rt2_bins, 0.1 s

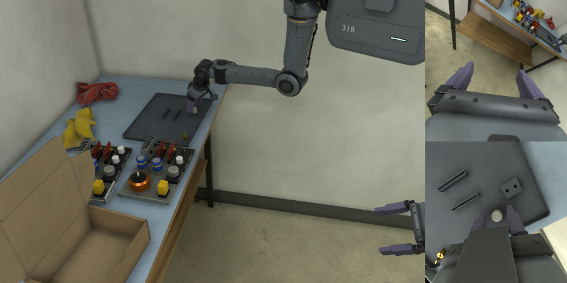R 70 -699 31, 2 -36 -93, -100 -7 0, 47. L 380 208 153, 29 -80 -52, -83 -48 29, 94. Base. Camera 1125 301 921, -61 -52 -60, -63 78 -4

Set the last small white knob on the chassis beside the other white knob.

0 128 128 127 128 128 128 237 128 128 128 128 128 128 0 128 128 128
